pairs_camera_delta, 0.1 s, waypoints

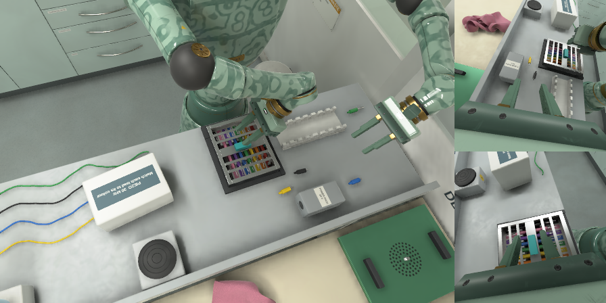R 48 -48 884, -64 52 56, -35 -85 39, 39. L 351 -25 806, -69 54 48, -40 -84 38, 40. Base. Camera 1760, 6 -43 -90

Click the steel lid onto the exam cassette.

R: position x=+3 y=-11 z=-26 rotation rx=+0.1 ry=+0.2 rz=+0.1 grip=+21 | L: position x=-1 y=+0 z=+0 | base forward=+1 left=+0 turn_left=+0.0
